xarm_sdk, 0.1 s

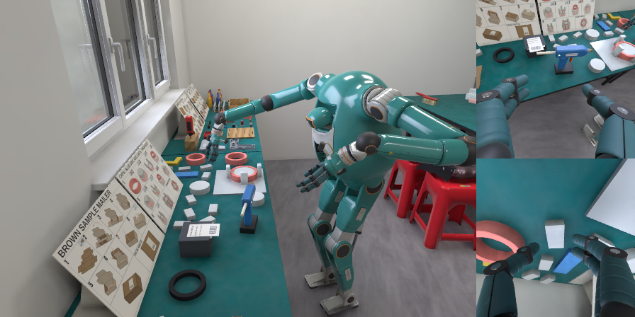R 600 -420 65, 35 6 -94, -17 99 0, 50, tips 0 -34 145, 12 33 147, -12 33 147. L 392 372 269, 64 -45 -63, -57 -82 0, 83, tips 0 51 146, 12 -49 147, -12 -50 147. Base. Camera 838 1251 761, -22 -90 -39, -97 25 -4
right.set_servo_cartesian([599.7, -420.5, 65.0, -179.8, 20.8, -170.0])
right.set_gripper_position(340)
right.move_thumb(0.0, -34.2, 145.3)
right.move_index(11.5, 33.1, 146.6)
right.move_middle(-11.5, 33.4, 147.0)
left.set_servo_cartesian([391.7, 372.2, 268.9, 179.9, -51.2, -34.7])
left.set_gripper_position(560)
left.move_thumb(0.0, 50.7, 145.7)
left.move_index(11.5, -49.5, 146.8)
left.move_middle(-11.5, -49.5, 146.8)
base.move(0.0, 0.0, 0.0)

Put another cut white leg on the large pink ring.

right.set_servo_cartesian([602.4, -422.4, 40.8, -179.8, 20.8, -170.1])
right.move_thumb(0.0, -34.7, 146.1)
right.move_index(11.5, 32.7, 146.5)
right.move_middle(-11.5, 33.6, 147.0)
left.set_servo_cartesian([391.9, 372.2, 268.9, 179.9, -51.2, -34.7])
left.set_gripper_position(563)
left.move_thumb(0.0, 50.3, 145.8)
left.move_index(11.5, -49.8, 146.8)
left.move_middle(-11.5, -49.8, 146.8)
base.move(0.0, 0.1, 0.0)
